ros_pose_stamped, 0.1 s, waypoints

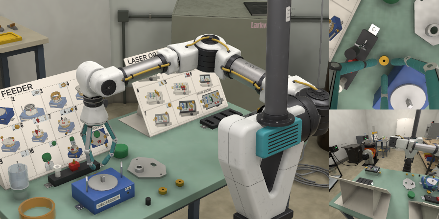R 548 179 62, 0 0 -100, -99 -10 0, 34, tips 0 -23 199, 20 11 199, -20 12 200. Base. Camera -759 923 946, 72 -55 -42, -61 -79 1
pose: {position: {x: 0.5480, y: 0.1794, z: 0.0615}, orientation: {x: 0.743, y: -0.670, z: 0.000, w: 0.001}}
gripper: {position: 0.0336}
thumb: {thumb_x: 0.0000, thumb_y: -0.0230, thumb_z: 0.1993}
index: {index_x: 0.0200, index_y: 0.0114, index_z: 0.1994}
middle: {middle_x: -0.0201, middle_y: 0.0123, middle_z: 0.1998}
base: {forward: 0.0000, left: 0.0000, turn_left: 0.000}

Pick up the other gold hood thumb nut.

pose: {position: {x: 0.5478, y: 0.1792, z: 0.0406}, orientation: {x: 0.743, y: -0.670, z: 0.000, w: 0.000}}
gripper: {position: 0.0337}
thumb: {thumb_x: 0.0000, thumb_y: -0.0229, thumb_z: 0.1994}
index: {index_x: 0.0201, index_y: 0.0111, index_z: 0.1997}
middle: {middle_x: -0.0198, middle_y: 0.0126, middle_z: 0.1997}
base: {forward: 0.0000, left: 0.0006, turn_left: 0.000}
